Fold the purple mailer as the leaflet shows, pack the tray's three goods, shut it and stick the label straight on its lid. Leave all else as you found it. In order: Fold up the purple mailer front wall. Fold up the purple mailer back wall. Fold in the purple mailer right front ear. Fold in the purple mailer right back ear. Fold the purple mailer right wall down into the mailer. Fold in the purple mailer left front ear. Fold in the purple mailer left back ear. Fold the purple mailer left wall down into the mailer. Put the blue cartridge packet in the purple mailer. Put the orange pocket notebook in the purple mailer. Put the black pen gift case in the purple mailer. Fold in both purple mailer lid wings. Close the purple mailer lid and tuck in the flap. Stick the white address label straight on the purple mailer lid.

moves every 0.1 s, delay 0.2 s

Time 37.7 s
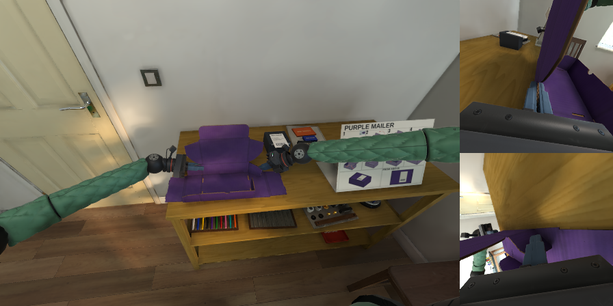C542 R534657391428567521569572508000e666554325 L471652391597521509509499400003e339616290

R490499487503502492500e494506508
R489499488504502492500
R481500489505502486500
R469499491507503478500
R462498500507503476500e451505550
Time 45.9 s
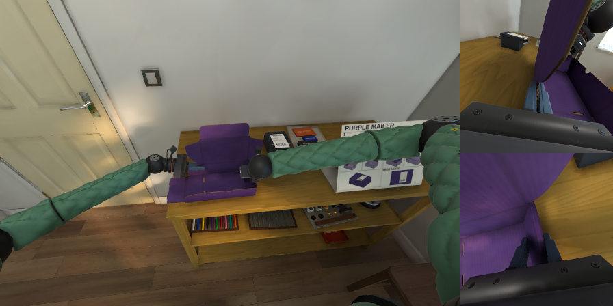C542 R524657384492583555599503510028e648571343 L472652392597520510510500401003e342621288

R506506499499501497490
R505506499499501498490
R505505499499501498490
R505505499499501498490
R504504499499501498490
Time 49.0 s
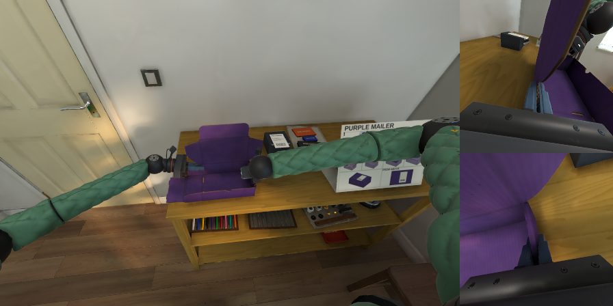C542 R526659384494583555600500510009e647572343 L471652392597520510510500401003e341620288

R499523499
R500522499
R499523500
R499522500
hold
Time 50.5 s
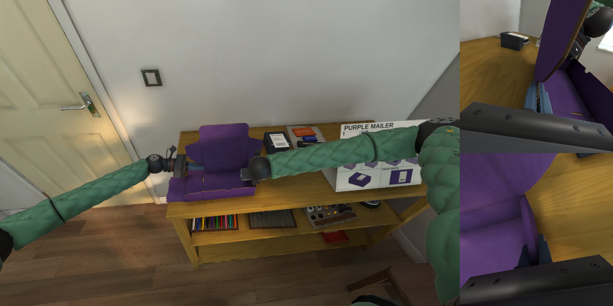C542 R526662384495585552600500510009e646573344 L471652393597520510510500401003e341621289

hold
hold
hold
R499518502
hold
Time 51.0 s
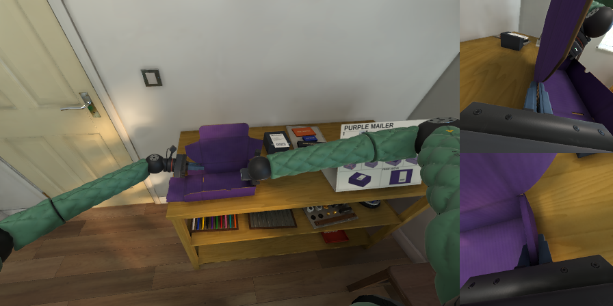C542 R526662384495586552600500510009e646573344 L471652393597520510510500401003e341621289

R499517502
R499510502
R499503502
R499501502
hold
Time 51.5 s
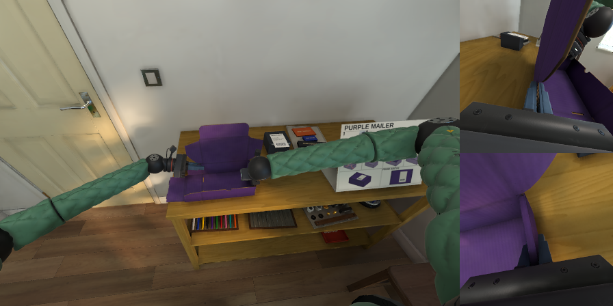C542 R526662384495586551600500510009e647573343 L471652392597520510510499400003e341620289

hold
hold
L501500498501500501514
L500500498501500501523
L496499498500499501500
L489498498
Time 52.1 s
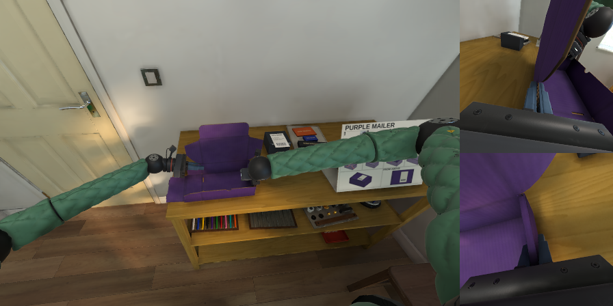C542 R526662383495586551599500510009e647573343 L471652391597520510510500401003e341620287

L475495497
L461492496501499501530
L448490494501499503500e478481480
L449491487500500505525e476475480
L466494479499500511500
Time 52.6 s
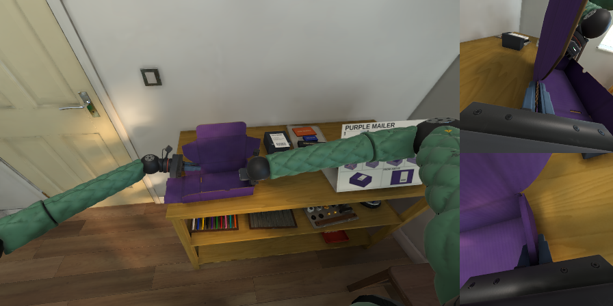C543 R525661383494585552599501511009e647573342 L461650390597521512512500401029e334615280

L479499471497500517510
L489501465497501523500
L493503461497501526507
L497505457497500527500
L501506454497500527510
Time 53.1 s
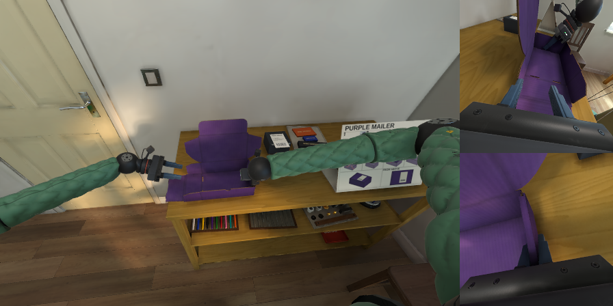C542 R525662384494585552600501510009e647573343 L447649377588547510512500401060e322594273

L505507449496500527500
L508508449496500526500
L511509449497500525500e504489516
L514511453499500523500
L520514462502499520500
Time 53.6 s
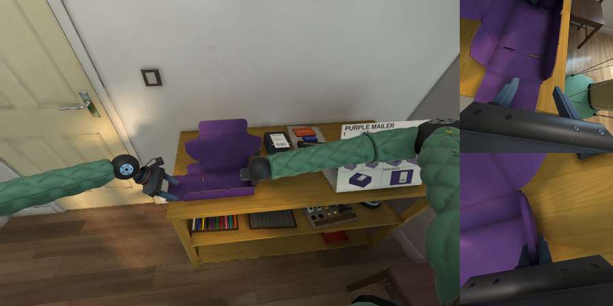C542 R525662384495585552600501510009e647573343 L448653353557582507512500401070e318581275

L525518470504498517500
L523515481504498512500
L518511489503498507500e516527516
L511506495502499504500e511530504
L505503496
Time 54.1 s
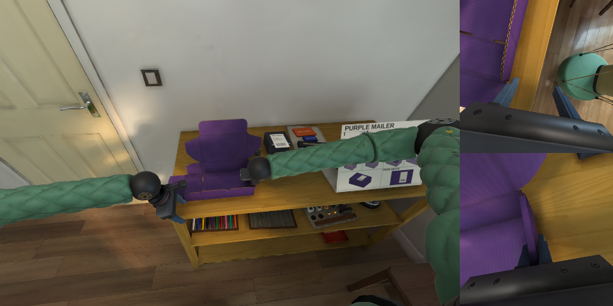C542 R525662384495585552600500510009e647573343 L458661337531594512514508401070e325589286

hold
hold
hold
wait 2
L500500499
hold
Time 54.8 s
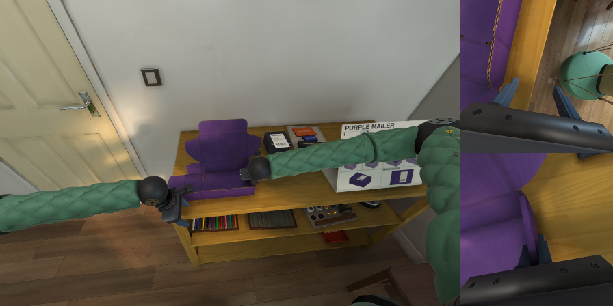C542 R525662384495585552600500510009e647573343 L459662336529595514514510402070e327593286

hold
hold
L499499505
L498499511500501500500
L496499519500502500500
L495499526501502500500
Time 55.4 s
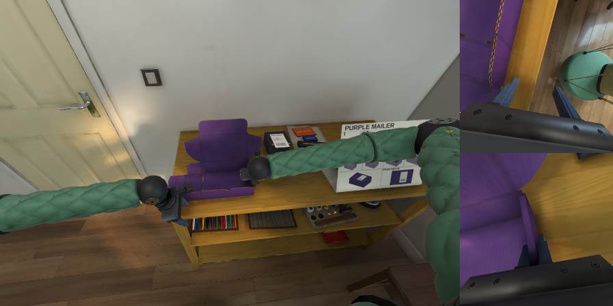C542 R525662384495585552600500510009e647573343 L459662338529595513514510401070e327593286

L498498530
L503498531500501500500e511498520
L513495530498501501500
L522493527496501501500
L532490519495502501500
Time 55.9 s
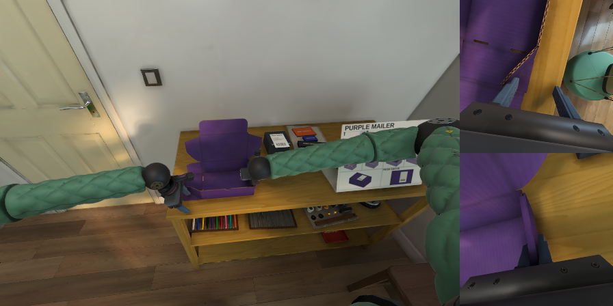C542 R526662384495585552600500509009e647573343 L459662353529595512511509401070e331592294

L537488510494502502479
L538490501495502502500e531504537
L534493496497501501460e526503529
L523497495499500500460
L515498496500500500467
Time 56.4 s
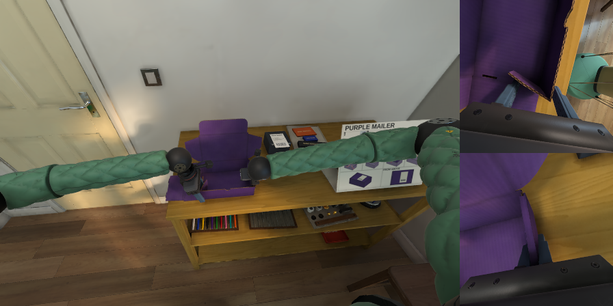C542 R525662383495585552600501510009e646573342 L476658358527596503508500400043e344594311

L509499499
L508499500500500500497
L506499500
L506499499500501499500
hold
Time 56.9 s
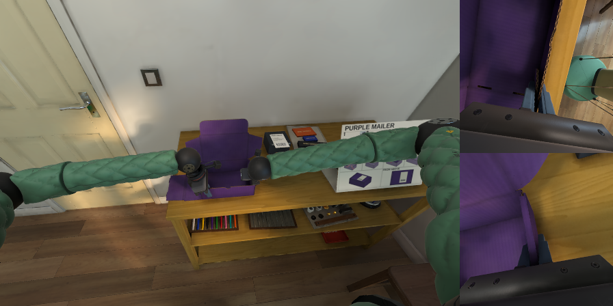C542 R526662384495586552600500509009e647573342 L481658358526596503509500400008e348595314

hold
hold
L502499501500501499525
L500499503500501499540
L493498507500501499540
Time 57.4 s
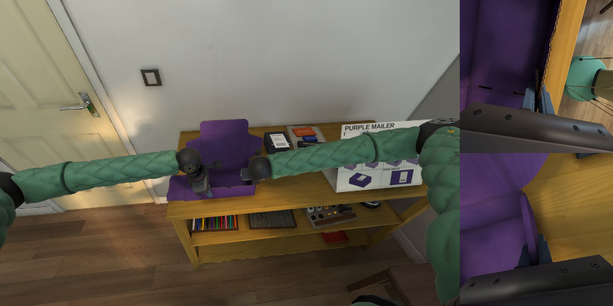C542 R526662384495586552600500509009e647573342 L481658358526596503510500400008e348595314

L484498509500501499540
L470497509500501499521
L461496507500501499488e477489479
L457496507503505498500e473487474
L461495508506510497474
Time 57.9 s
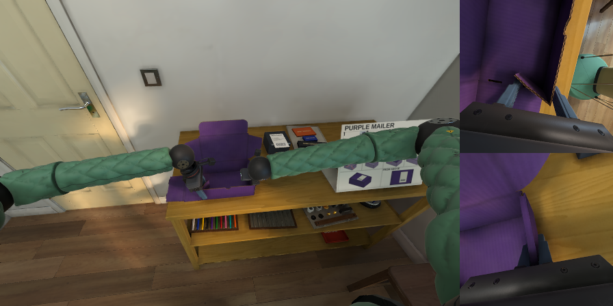C542 R525662383495585552599500510009e646573342 L470657362528596502508500400058e341592308

L469496512509516494500
L479495515512521492485
L483496517514524491500
L484496517514525491484
L484497517514525491500
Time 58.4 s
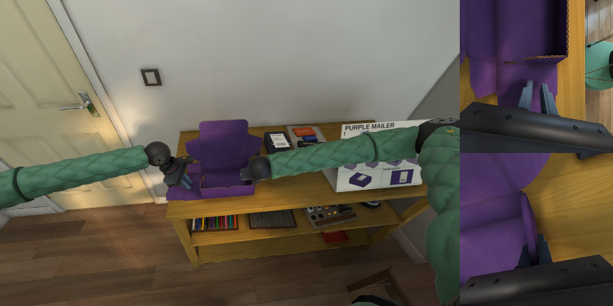C542 R526662384495585552599500510009e647573343 L456655369540591508480518404016e330588295

L486496517514524490500e493500488
L486496518515524491500
L487497518517523492500
L490499518518523493500
L492500519520522493500
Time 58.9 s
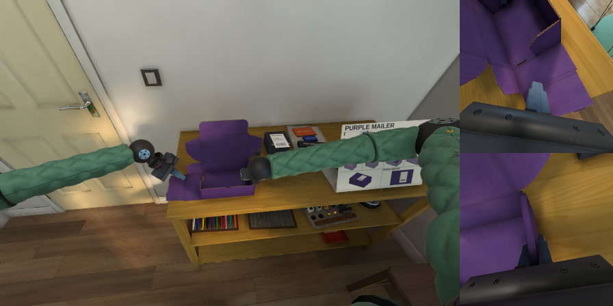C542 R526662384495585552599500510009e647573343 L449654378557581510448546428000e326589287

L493501520521521494500
L493501520521520494500
L495500521521520494500
L498501521519519494500
L507503521515515496500
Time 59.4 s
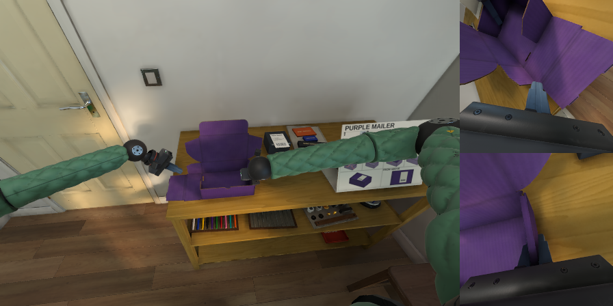C542 R526662384495585552599500510009e647573343 L445655388569571513436569467000e326594285

L518504519511510497500e519516522
L526502507509503499500e513510516
L527502491507496501500
L522500477509490504500
L517499469511486506500e488486489
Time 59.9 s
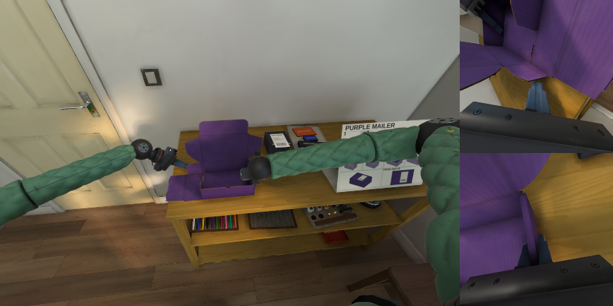C543 R526661383495585552599500510009e647573342 L453657394575564516436577495000e332601289

L518499469511488510500e493485498
L524500474507493514500
L528499482505495518500
L532500490503496523500
L535499498502496526500
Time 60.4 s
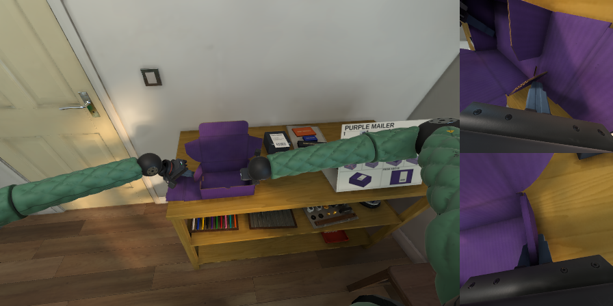C542 R525661384494585552599500511009e647573343 L464657382557573538423563494000e330597290

L536497510502497525500
L530497517502499519500e544499553
L522498518501500512500
L513498515
L506499507
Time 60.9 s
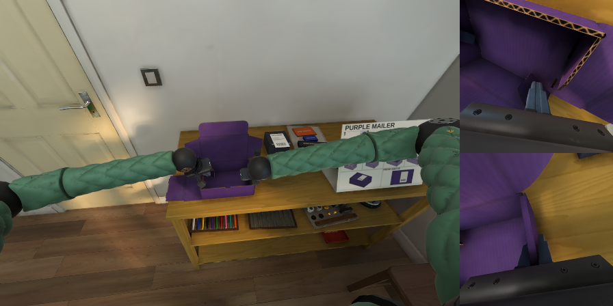C542 R525662383495585552600500510009e646573342 L479657386526586543406532492000e349600313

L501499502
hold
hold
hold
L498499498
L494499492
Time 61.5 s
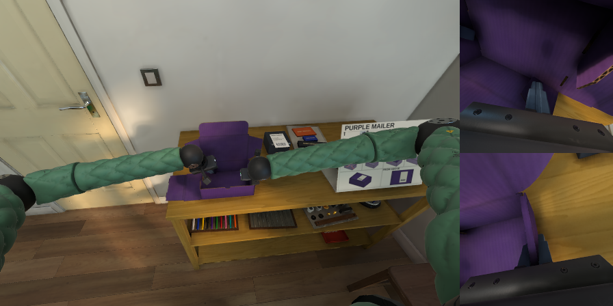C542 R525662383495585552600500510009e646573343 L480657389525587543405531492000e351600315

L488499485500500497500
L480499480499500491500
L472498479499501485500e464499458
L466496484499501482500e460494452
L460493488499501482500e460489449
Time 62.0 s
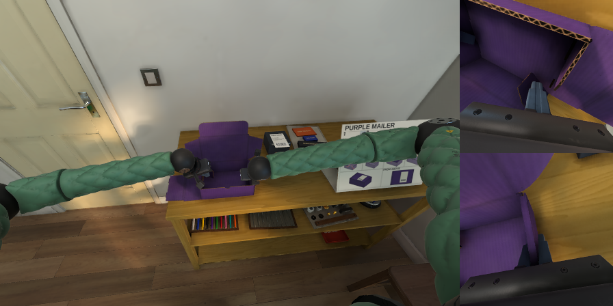C542 R525662383495585552600500510009e646573343 L473657382535584542409541492000e341600304

L455489490500501485500e462483450
L452485490501500489500e466478453
L451483489501500491500e470476455
L454484489501500492500e475476459
L462487492501500494500
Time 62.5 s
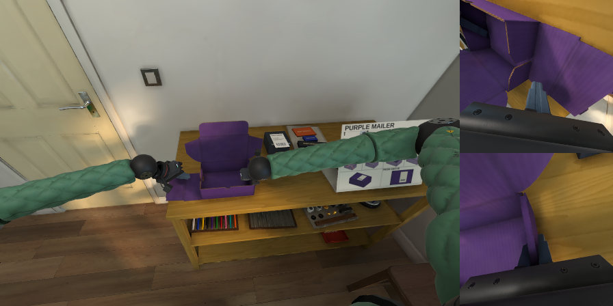C542 R526662384495585552599500510009e647573343 L450651376554573542422562493000e322590278

L476491495501500496500
L489495497
hold
L501499499
hold
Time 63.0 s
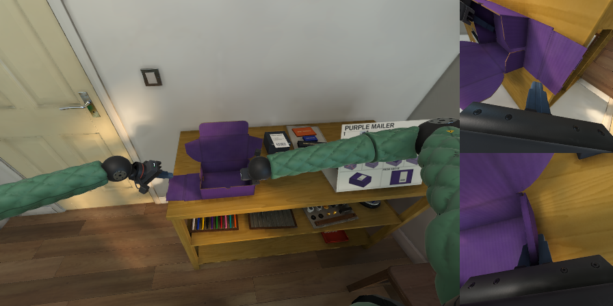C542 R526662384495585552599500510009e647573343 L439648374559569543426567494000e316584267

R501502500503501501500 L499499499
R501502500503501502500 L493501498
R501502500503501504500e502502498 L486503496
R502501500502501505500 L476507494
R502501501502500506500 L470511493
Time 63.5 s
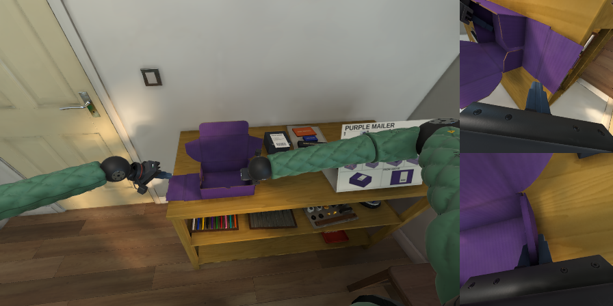C542 R526662384493585552599502510009e648573342 L435649374559569542426567494000e315583264

R502501501502500506500 L472518494
R502501500502500505500 L482522496
R502501500 L496523498500499501500
L507519500500499502500
R501501500502500501500 L516512501500499503500
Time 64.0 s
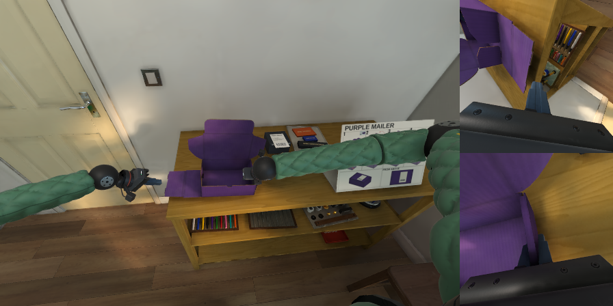C542 R526662384487584552599510510009e651573339 L425658372559569543426567494000e313583258

L519504502500498503500
L518500501500498503500e507507518
L513498500e505504514
L511492500500500498500
L511486500501500494500
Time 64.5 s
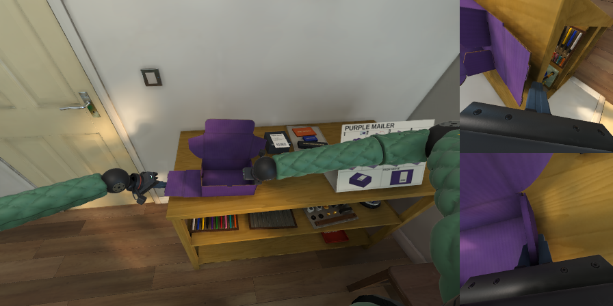C542 R526661384486584552599510510009e651573339 L432662373555571544423564492000e315586263

R501502500502500499500 L514477501501500493500
R501502500502500497500 L520470501501500494510
R500502500502500496500 L523465502501499496508
R500502500503501495500 L524466502502499499526
R500502500503501495500 L527468503502498500500
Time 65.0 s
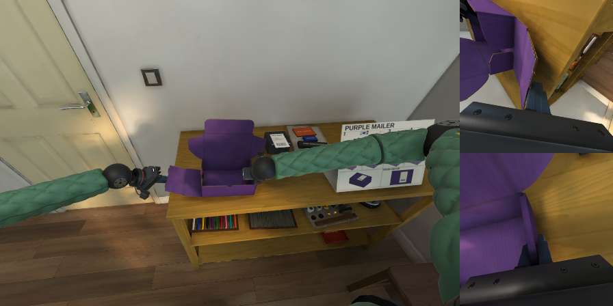C542 R526662384489585552599506510009e650573341 L440650374561565545430571492008e316586265

R500503500503500496500 L530472504503497499540
L535479505503497498540e513514525
L537487506504497498530e516519527
L538496506504496498500
L537504506504496499500
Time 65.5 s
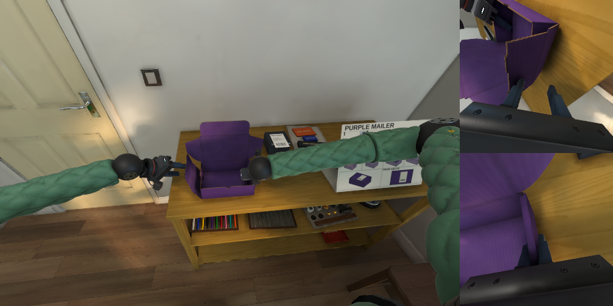C542 R526662384494585552599501510009e647573343 L455638376560562551431572493059e321591275

L534509506504496502500
L528512506503496507500
L520513505502497514500
L515513505501498519500e525507536
R501502500503500500500 L510513504500498523500e525500540
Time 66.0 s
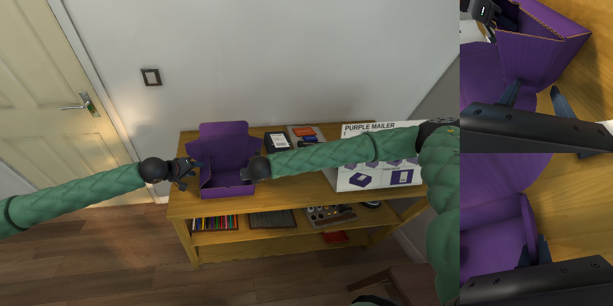C542 R526662384495585552600500510009e647573343 L470643379551563558426567492059e332606287

L506515504499499524497
L503517502497500525500
L501518501497500523497
L500515499498500519500
L498511499498500513500
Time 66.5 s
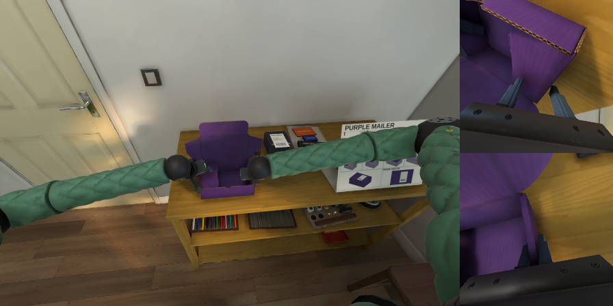C542 R525662384495586552600500509009e646573343 L474651381521579557406533490055e344606304

L498506499499500507500
hold
hold
L499500499
L498503499499500503500e504497506
L497506498499500506485e506496509
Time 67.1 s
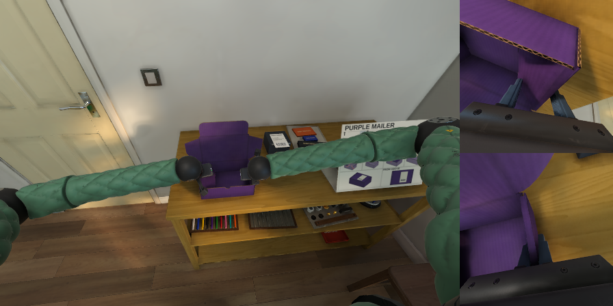C542 R525662384495585552600500509009e646573343 L473654381512582557403521490055e348606309

L496509498499500509500
L495510499499500510483
L494509498498500509500
L494505498499500507490
L492501499499500506500
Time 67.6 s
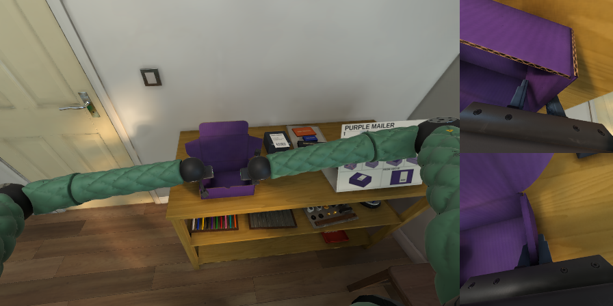C542 R525662383495586551600500509009e646573343 L472658381501583555401509490031e351605313

L492500499499500505490
L492501499
L492501499500499503490
L493501499500499503490
L494502500500499503490
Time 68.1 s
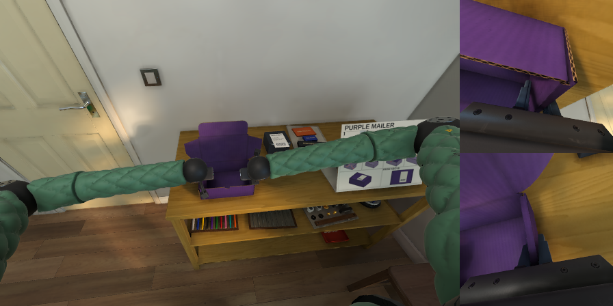C542 R525662383495586551600500510009e646573343 L470658380497584555401503490020e351604313

L495502500499500503492
L496502500499500503493
L497502500500499503493
L498502500500499502495
L498502500500500501495
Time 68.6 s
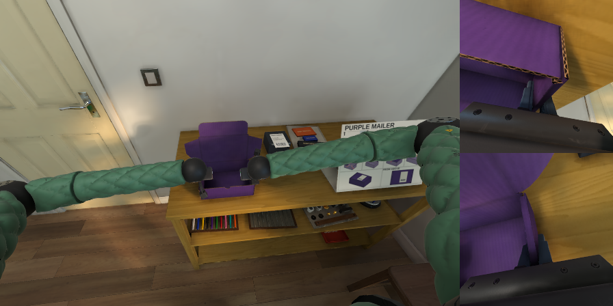C542 R525662384495586551600500510009e646573343 L469658380496584555401502490010e352604314

hold
L499503500500500500497
R501503500 L499505500
R501506500 L499509500
R501509500 L499513500
R501513500 L499518500500499500509
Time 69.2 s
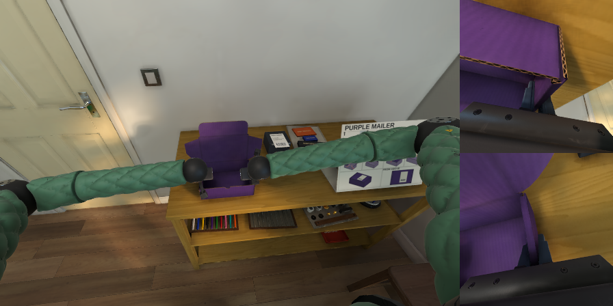C542 R525662384495586551600500510009e646573343 L469658381495584554401500490009e352604314

R501516500 L499523500e503508499
R502518500 L499519501500499500509
L499518501
L498519502
L498518503
